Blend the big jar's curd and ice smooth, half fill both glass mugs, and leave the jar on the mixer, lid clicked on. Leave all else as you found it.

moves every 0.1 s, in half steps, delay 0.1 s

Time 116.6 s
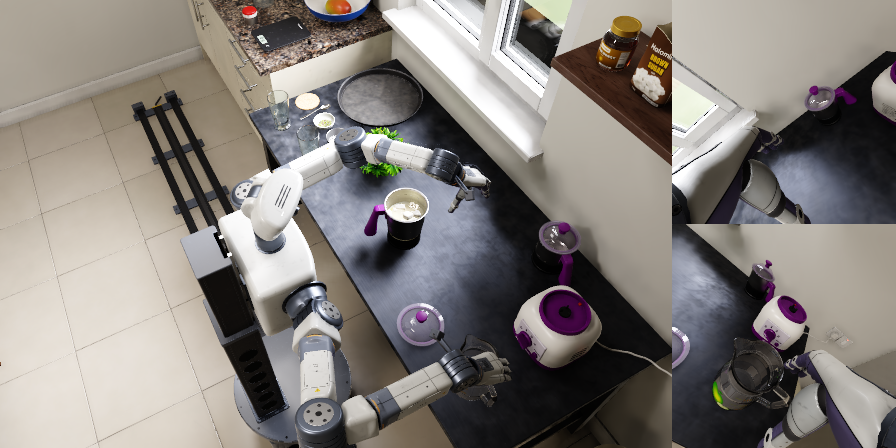C553 R572844385500600500589500545096t515488623i521606624m504606625r487607622l472604602e479783336 L580820505500600500411500455096t515512623i521394624m504394625r487393622l472396602e499802545

hold
R500498500 L500498500
R500490500e500490500 L500490500e500490500
R500476500e500476500 L500476500e500476500
R500464500e500462500 L500464500e500464500
R500454500e500456500 L500454500e500456500
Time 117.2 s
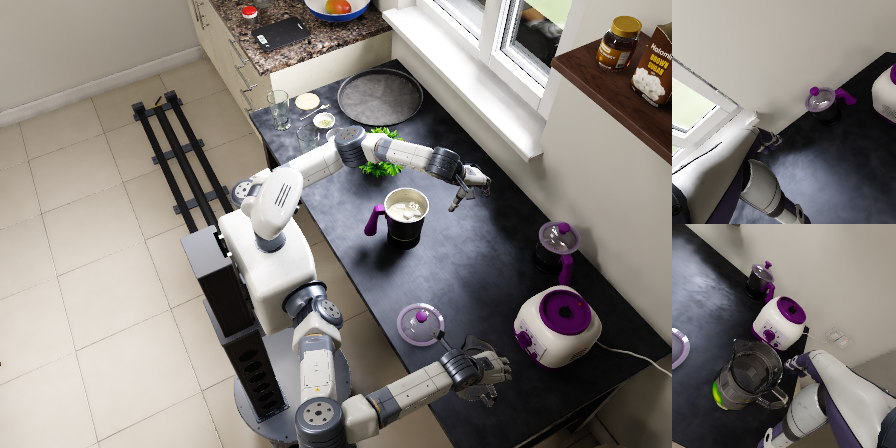C553 R572841385500600500589500545096t515488623i521606624m504606625r487607622l472604602e479779336 L580817505500600500411500455096t515512623i521394624m504394625r487393622l472396602e499798545

R500446500e500454500 L500446500e500450497
R500442500e497452500 L500442500e500446497
R500448500e500454500 L500448500e499450499
R500452500e500454500 L500452500e500454500
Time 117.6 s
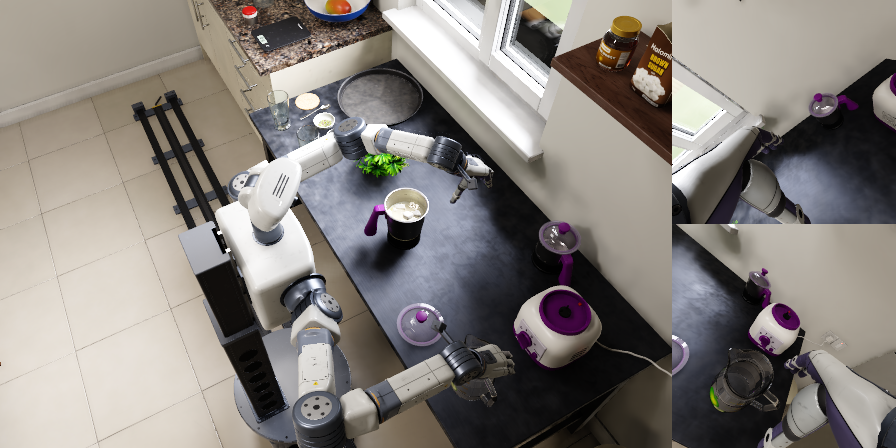C553 R572832385500600500589500545096t515488623i521606624m504606625r487607622l472604602e479773336 L580808505500600500411500454096t515512623i521394624m504394625r487393622l472396602e499791545

R500456500e500454500 L500454500e500454500
R500456500e500454500 L500456500e500456500
R500456500e500454500 L500456500e500454500
R500456500e500454500 L500456500e500456500
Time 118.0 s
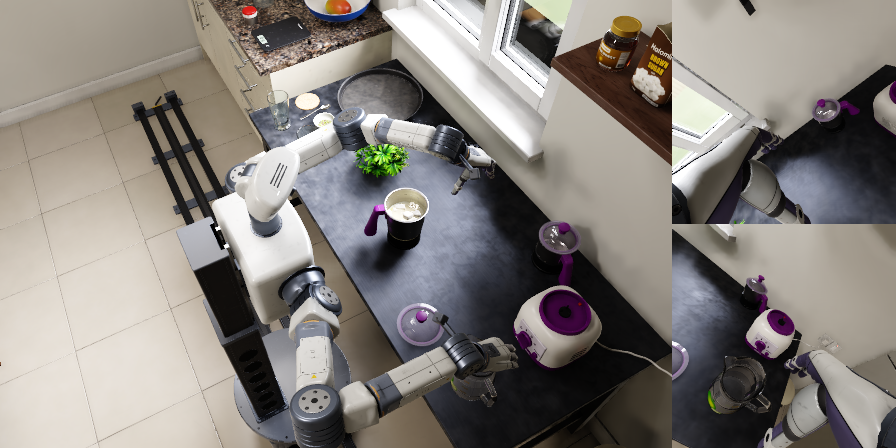C553 R572822385500600500589500545096t515488623i521606624m504606625r487607622l472604602e479761336 L580798505500600500411500455096t515512623i521394624m504394625r487393622l472396602e499780545

R500454500e500456500 L500454500e500454500
R500456500e500456500 L500456500e500456500
R500454500e500456500 L500456500e500454500
R500458500e500456500 L500458500e500456500
